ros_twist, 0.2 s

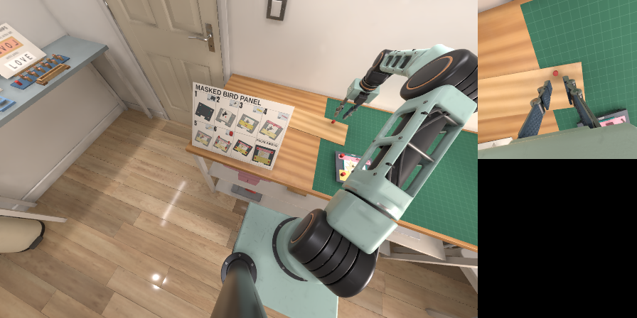R 701 -133 913, 12 0 -99, -1 -100 0, 30. Base. Head 20 62. Camera -19 157 1514, 44 16 -88, 34 -94 0

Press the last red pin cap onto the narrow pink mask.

twist: {linear: {x: 0.062, y: 0.016, z: -0.084}, angular: {x: 0.01, y: 0.02, z: 0.00}}
gripper: {position: 0.030}
cmd_vel: {linear: {x: 0.000, y: 0.000}, angular: {z: 0.00}}
head: {pan: 0.00, tilt: 0.00}
